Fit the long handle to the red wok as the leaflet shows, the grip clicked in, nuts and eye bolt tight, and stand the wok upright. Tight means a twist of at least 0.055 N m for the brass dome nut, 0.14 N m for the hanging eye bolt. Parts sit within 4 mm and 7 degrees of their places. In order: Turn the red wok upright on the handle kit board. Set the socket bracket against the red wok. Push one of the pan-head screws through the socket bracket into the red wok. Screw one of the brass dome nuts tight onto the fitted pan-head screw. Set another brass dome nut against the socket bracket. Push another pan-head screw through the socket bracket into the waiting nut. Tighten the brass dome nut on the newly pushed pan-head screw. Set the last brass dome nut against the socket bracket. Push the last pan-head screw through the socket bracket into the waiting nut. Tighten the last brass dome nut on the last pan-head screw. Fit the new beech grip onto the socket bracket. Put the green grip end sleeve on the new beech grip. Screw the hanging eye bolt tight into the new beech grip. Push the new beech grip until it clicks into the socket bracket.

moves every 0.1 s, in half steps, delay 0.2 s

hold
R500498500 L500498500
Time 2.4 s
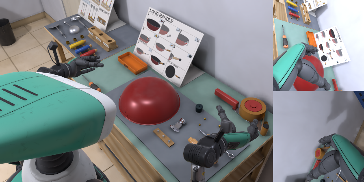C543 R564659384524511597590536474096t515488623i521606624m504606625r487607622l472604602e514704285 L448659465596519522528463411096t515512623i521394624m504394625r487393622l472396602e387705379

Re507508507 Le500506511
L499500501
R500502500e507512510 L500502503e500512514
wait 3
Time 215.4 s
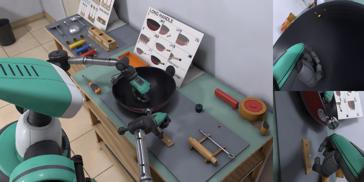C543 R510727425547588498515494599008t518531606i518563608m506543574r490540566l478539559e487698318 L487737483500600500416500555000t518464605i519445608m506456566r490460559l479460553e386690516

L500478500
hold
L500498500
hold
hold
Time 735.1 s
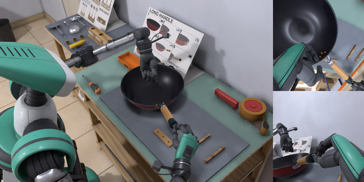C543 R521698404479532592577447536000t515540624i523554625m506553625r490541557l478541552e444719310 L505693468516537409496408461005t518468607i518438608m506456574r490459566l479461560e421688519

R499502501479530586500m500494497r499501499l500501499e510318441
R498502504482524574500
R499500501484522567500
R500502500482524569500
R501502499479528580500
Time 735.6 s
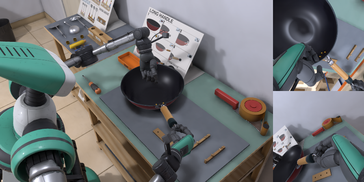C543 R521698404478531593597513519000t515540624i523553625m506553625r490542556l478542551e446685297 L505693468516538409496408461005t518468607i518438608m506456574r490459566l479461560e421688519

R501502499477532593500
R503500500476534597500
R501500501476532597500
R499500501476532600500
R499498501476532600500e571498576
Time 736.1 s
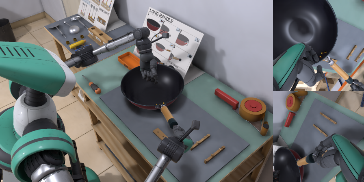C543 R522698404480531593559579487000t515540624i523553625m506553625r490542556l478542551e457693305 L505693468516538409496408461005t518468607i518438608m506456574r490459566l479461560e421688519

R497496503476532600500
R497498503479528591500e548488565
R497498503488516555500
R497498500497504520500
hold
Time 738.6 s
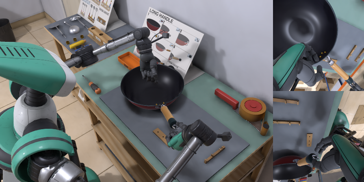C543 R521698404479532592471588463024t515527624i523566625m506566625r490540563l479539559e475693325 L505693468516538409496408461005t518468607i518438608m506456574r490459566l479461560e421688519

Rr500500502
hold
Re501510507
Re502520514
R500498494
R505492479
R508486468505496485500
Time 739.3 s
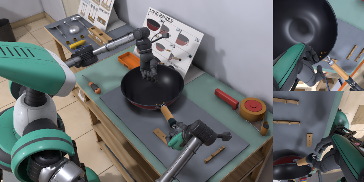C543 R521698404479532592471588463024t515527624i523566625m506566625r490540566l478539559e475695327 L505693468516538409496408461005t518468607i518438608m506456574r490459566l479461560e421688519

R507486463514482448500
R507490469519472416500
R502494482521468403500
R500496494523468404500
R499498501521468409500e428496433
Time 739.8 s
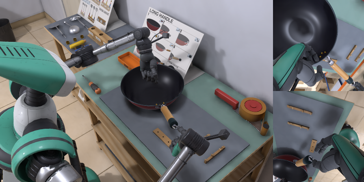C543 R523696397479531593516595472024t515527624i523566625m506566625r490540566l478539559e469695318 L505693468516537409496408461005t518468607i518438608m506456574r490459566l479461560e421688519

R499498501521470414500
R497498500519474424500
R499496501518478431500e453504470
R499496501518478434500
R500500500519474424500
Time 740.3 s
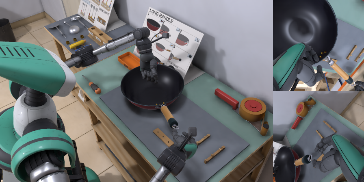C543 R523695397478532592583556500024t515527624i523566625m506566625r490540566l478539559e451692301 L505693468516537409496408461005t518468607i518438608m506456574r490459566l479461560e421688519

R500498497522472413500
R500500497524468406500
R500500497524468403500
R499500501526466402500
R497498503524466400500
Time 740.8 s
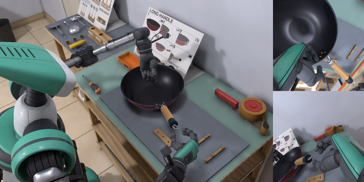C543 R523695396478532592594481529024t515527624i523566625m506566625r490540566l478539559e442717308 L505693468516538409496408461005t518468607i518438608m506456574r490459566l479461560e421688519

R497498503524466400500
R497500500523468404500
R497500500515478437500
R499498501
R499498501502498496500
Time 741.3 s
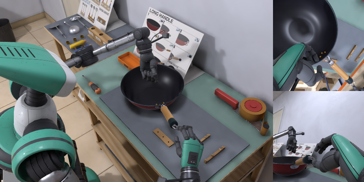C543 R522695396479531593534413537024t515527624i523566625m506566625r490540566l478539559e450735335 L505693468516538409496408461005t518468607i518438608m506456574r490459566l479461560e421688519

hold
hold
R497506520497500503500
R493510537497500506500
R492510538
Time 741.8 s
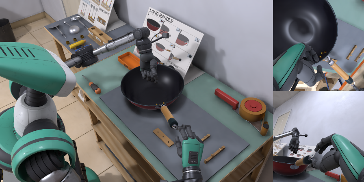C543 R522695397479531593529411536024t515527624i523566625m506566625r490540566l478539559e452735338 L505693468516538409496408461005t518468607i518438608m506456574r490459566l479461560e421688519

R494508528500502503500
hold
R497500503
hold
R500500500
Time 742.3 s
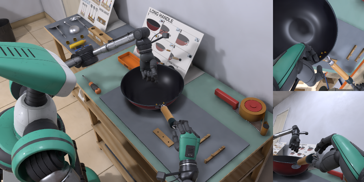C543 R521697404478531592532413537024t515527624i523566625m506566625r490540566l478539559e451737340 L505693468516537409496408461005t518468607i518438608m506456574r490459566l479461560e421688519

Rt500503500i500499500m501498500
Rt500505500i500497500m501496500
Rm500496500
Rt500504500i500496500m500495500
Rt500504500i500496500m500495500
Rt500504500m500495500
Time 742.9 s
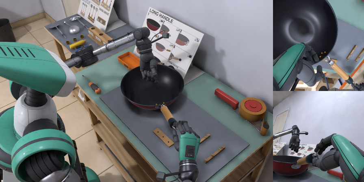C543 R521697404478531593532413537017t515531624i523563625m506563625r490540566l478539559e451737340 L505693468516538409496408461005t518468607i518438608m506456574r490459566l479461560e421688519

Rt499504500i500496500m500495500
Rt499504500i500496500m500495500
Rt500504500i500496500m500495500
Rt500504500i500496500m500495500
Rt500500499i500496500m500500499
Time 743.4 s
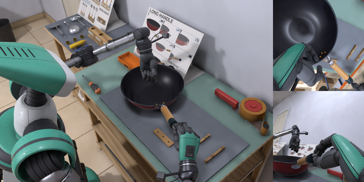C543 R521697404478531593532413537004t515537624i523557625m507555625r490540566l478539559e451737340 L505693468516538409496408461005t518468607i518438608m506456574r490459566l479461560e421688519

Rt500500499i500496500m500501499
Rt500504499i500499500m500497499
Rt501511497i499498498m499494498r500500499l501500499
Rt501514496i499496498m499493498r500500497l501501497
Rt501512496m499493497
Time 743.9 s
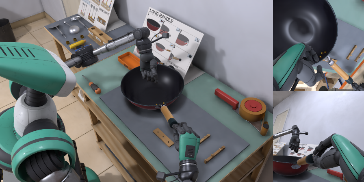C543 R521697404478531593532413537001t515538624i524554626m507554625r490540566l478539559e451737340 L505693468516537409496408461005t518468607i518438608m506456574r490459566l479461560e421688519

Rr500500497l501500497
Ri499495498r500500497l500500498
Rl500500498
Rr500500497l500500498
hold
Rr500501497l500501498
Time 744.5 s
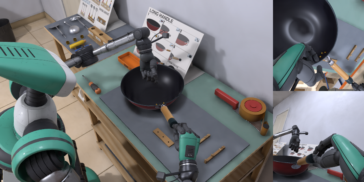C543 R521697404478531593532413537000t515539624i524554625m506553625r490540561l479540555e451737340 L505693468516537409496408461005t518468607i518438608m506456574r490459566l479461560e421688519

R500498500498502507500
R500500500489514541500
R500500500481526576500r500501498l500501498e458490424
R500500500479532591500t501512496
R500500500477532593500t501514495i498494498m499492496r500501499
R500500500477532593500t501516494i498493497r499502499
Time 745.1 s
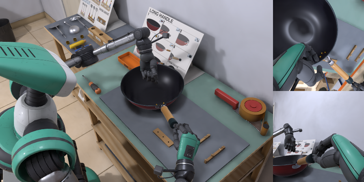C543 R521697404478532592566435538000t515539624i524554625m506553625r490541557l478541551e444734327 L505693468516537409496408461005t518468607i518438608m506456574r490459566l479461560e421688519

R500500500479532591500
R499500501479530591500
R500500503477530593500m500492496
R501500501476532594500
R501502499476534597500
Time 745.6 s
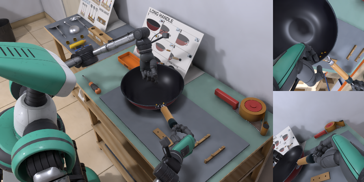C543 R521698404477531592597506522000t514539624i523554625m505552625r490543556l478542551e445714306 L505693468516537409496408461005t518468607i518438608m506456574r490459566l479461560e421688519

R501502499474536598500
R501500499474534598500
R500498500476532597500
R499498501477532598500
R499496501476532600500
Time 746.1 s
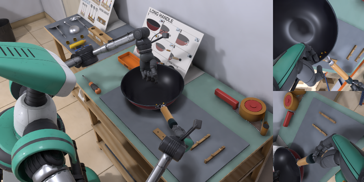C543 R522698404479531593556581486000t514539624i523553624m506552625r490543556l478542551e460698310 L505693468516538409496408461005t518468607i518438608m506456574r490459566l479461560e421688519

R499498501477532598500e553468562
R499498501482522572500e533460535
R500496500492510532500
R499498501500502508500
R499498501501500501500
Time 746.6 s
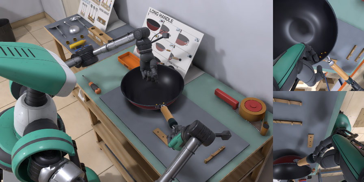C543 R522698404478532592472589463000t514539624i523553624m506552625r490543556l478542551e475693325 L506693468516538409496408461005t518468607i518438608m506456574r490459566l479461560e421688519

hold
hold
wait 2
Rt501511497i499496499m500494497
Rt500503499i500499500m500498499
Rt500499500i500501500m500501500
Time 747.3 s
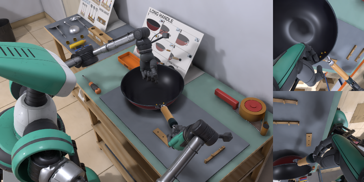C543 R522698404478532592468587463000t514539624i523553624m506552625r490543556l478542551e475692326 L505693468516538409496408461005t518468607i518438608m506456574r490459566l479461560e421688519

Rt500498500m499501500
Rt500498500i500502500m500502500
Rt500498500i500502500m500502500
Rt500494500i500507500m500509500r500499502l500499501
Rt500491500i500511500m500512500r500498504l500499504
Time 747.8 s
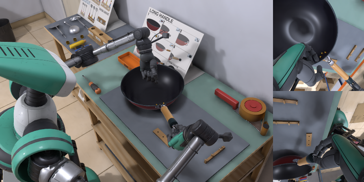C543 R522698404478531592468587463004t514537624i523556625m506554625r490543556l478542551e475692326 L505693468516538409496408461005t518468607i518438608m506456574r490459566l479461560e421688519

Ri500509500r501497505l501498506
Ri500504500r500499506
Rt501498500l501500502
Rr500500503l500500502
Rr500500502
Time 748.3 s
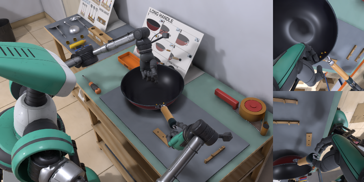C543 R521698405478531592468587463023t514528624i523566625m506566625r490540562l479539556e475692326 L505693468516538409496408461005t518468607i518438608m506456574r490459566l479461560e421688519

Rr500500502l500500502
Rr500500502
Rl501500501
hold
Re500508506
Re502516511
R500498497e502520514
R502496487e500512506
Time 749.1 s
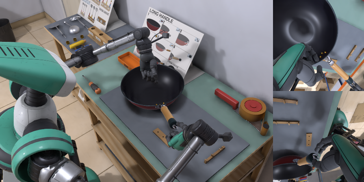C543 R521698404478531592468587463024t515528624i523566625m506567625r490540566l479539559e475693327 L505693468516537409496408461005t518468607i518438608m506456574r490459566l479461560e421688519

R506490472500500497500
R508486465508490468500
R508486465518476428500
R505492476523468407500
R500496489524466403500
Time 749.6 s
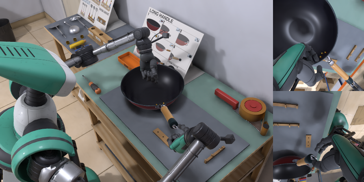C543 R523696400478531593477591464024t515528624i523566625m506567625r490540566l479539559e474695325 L505693468516537409496408461005t518468607i518438608m506456574r490459566l479461560e421688519

R499498499523468404500
R499498501521470409500
R497496500519472416500
R499496501519474424500e440498457
R500498503521474428500e456554489
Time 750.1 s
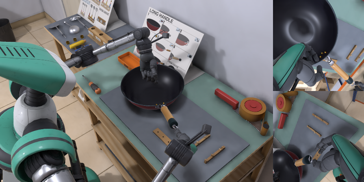C543 R523695397478532592563577489024t515528624i523566625m506567625r490540566l479539559e457695306 L505693468516537409496408461005t518468607i518438608m506456574r490459566l479461560e421688519

R500500500522472421500
R502500496522472410500
R500498497525470405500
R499498499527468403500
R500498500526466402500
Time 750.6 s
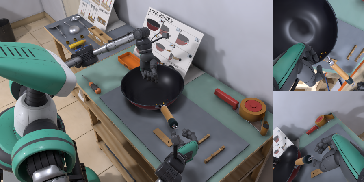C543 R523695397478532592597513519024t515528624i523566625m506567625r490540566l479539559e444711304 L505693468516537409496408461005t518468607i518438608m506456574r490459566l479461560e421688519

R499500501524466403500
R497500503526466402500
R496500501524466403500
R497498500516476433500
R499498501506490472500
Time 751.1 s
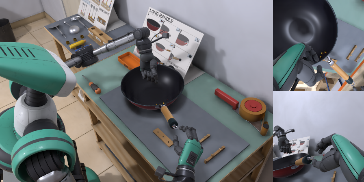C543 R523695396478532592560429538024t515527624i523566625m506567625r490540566l479539559e447735330 L505693468516538409496408461005t518468607i518438608m506456574r490459566l479461560e421688519

hold
hold
hold
hold
hold
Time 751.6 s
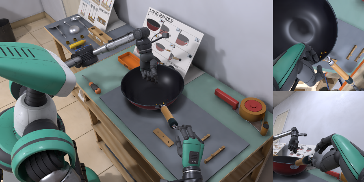C543 R523695396478531592532413537024t515527624i523566625m506567625r490540566l479539559e452735338 L505693468516538409496408461005t518468607i518438608m506456574r490459566l479461560e421688519

R499498501
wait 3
R494506520497504511500
R490514539495506521500
R490514539497506517500
R492508527
R495504513
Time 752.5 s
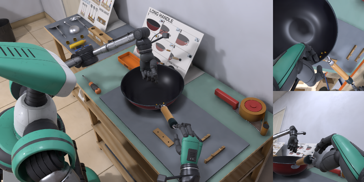C543 R522696401478532592539416538024t515527624i523566625m506567625r490540566l479539559e450736338 L505693468516538409496408461005t518468607i518438608m506456574r490459566l479461560e421688519

hold
R500500500
hold
Rt500503500i500499501m500497500
Rt500505500i500497501m500495500
Rt500505500i500495500m500495500
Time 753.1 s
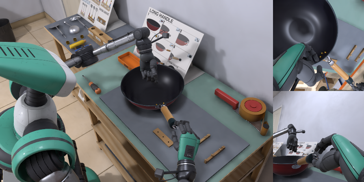C543 R521697404478531592542418538024t515528624i523566625m506567625r490540566l479539559e449737339 L505693468516538409496408461005t518468607i518438608m506456574r490459566l479461560e421688519

Rt500505500i500493500m500495500
Rt500505500i500494500m500495500
Rt500504500i500494500m500495500
Rt500505500i500493500m500495500
Rt500505500i500493500m500495500
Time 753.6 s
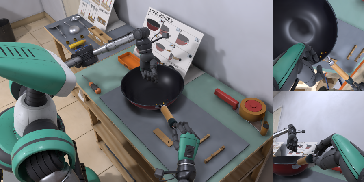C543 R521697404478531592542418538009t515535625i523559626m506559626r490540566l479539559e449737339 L505693468516538409496408461005t518468607i518438608m506456574r490459566l479461560e421688519

Rt500505500m500494500
Rt500503499i499496498m500499499
Rt501509496i499494497m500497497r500500498l500500499
Rt501516493i498492496m500495496r500500497l500500497
Rt502516494m500494497
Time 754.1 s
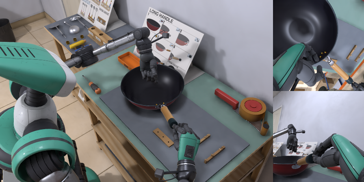C543 R521697404478531592542418538000t515538625i524553626m506554625r490540566l479539559e449737339 L505693468516538409496408461005t518468607i518438608m506456574r490459566l479461560e421688519

Ri498491496r500500497l501500497
Rr500500497
Rl501501498
Ri497492497r500500497l500500498
hold
R499498499498502507500r500501497l500500498
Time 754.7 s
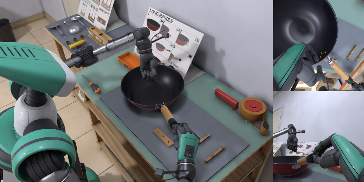C543 R521697405478531592542418538000t515539624i525552625m507553625r490540561l479540554e449738339 L505693468516537409496408461005t518468607i518438608m506456574r490459566l479461560e421688519

R501500499489512541500
R501500499481524576500
R501500499478532590500t503515494r500501498l500501499
R499498499479532591500e481432389
R500498500479532591500
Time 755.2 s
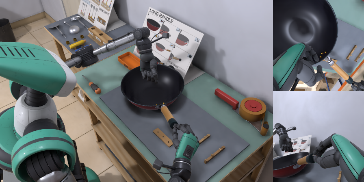C543 R521698404477532592573443538000t515539624i524553626m507553625r490541557l479540552e445736331 L505693468516537409496408461005t518468607i518438608m506456574r490459566l479461560e421688519

R500500500478532590500r499501499l500501499
R500502500476532591500
R499500501476532594500
R500500500476534597500
R501502499474534598500e564450522
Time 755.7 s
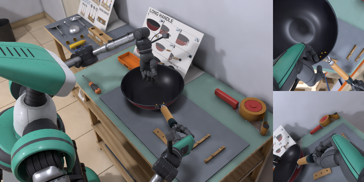C543 R521698405477531592596524515000t515540624i524553626m507553625r490542556l478542551e446712307 L505693468516538409496408461005t518468607i518438608m506456574r490459566l479461560e421688519

R501502499474534598500
R501500499474534598500
R500498500474532598500
R499496501477532598500
R499498501477532598500e553472565
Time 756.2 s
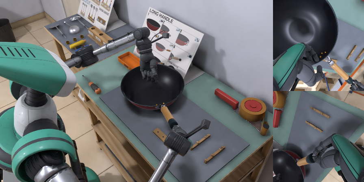C543 R522698404479531593538590478000t515539624i524553626m507553625r490543556l478542551e463700313 L505693468516538409496408461005t518468607i518438608m506456574r490459566l479461560e421688519

R499498501477532598500e544450547
R499496501482524572500e529454528
R500498500492510532500
R500498500500502508500
hold
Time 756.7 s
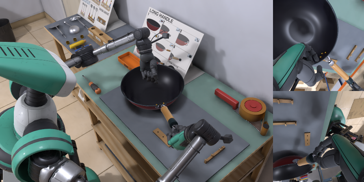C543 R521698405478532592459583462000t515540624i524553626m507553625r490543556l478542551e476691327 L506694468516538409496408461005t518468607i518438608m506456574r490459566l479461560e421688519

hold
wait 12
Rt504515495i498491497r500501500
hold
hold
hold
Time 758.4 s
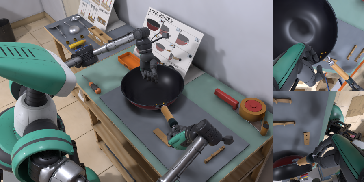C543 R521698405478531592458582462000t516540624i524553626m507553625r490543556l478542551e476691327 L505693468516538409496408461005t518468607i518438608m506456574r490459566l479461560e421688519

hold
hold
hold
hold
hold
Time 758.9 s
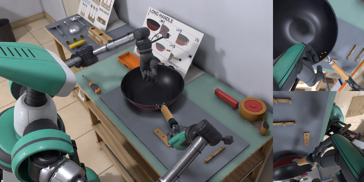C543 R521698404478531592458582462000t516540624i524553626m507553625r490543556l478542551e476691327 L505693468516538409496408461005t518468607i518438608m506456574r490459566l479461560e421688519

hold
hold
hold
hold
hold
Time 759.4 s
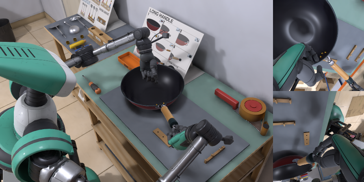C543 R521698404478531592458582462000t516540624i524553626m507553625r490543556l478542551e476691327 L505693468516538409496408461005t518468607i518438608m506456574r490459566l479461560e421688519

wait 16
Ri497490496m499496498
hold
hold
hold
hold
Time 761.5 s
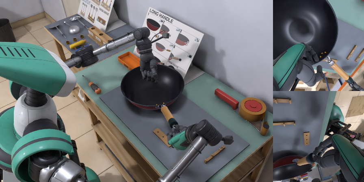C543 R521698404478531592458582462000t516540624i524553626m506553625r490543556l478542551e476691327 L505693468516538409496408461005t518468607i518438608m506456574r490459566l479461560e421688519

hold
hold
hold
hold
hold
hold
Rt502515494
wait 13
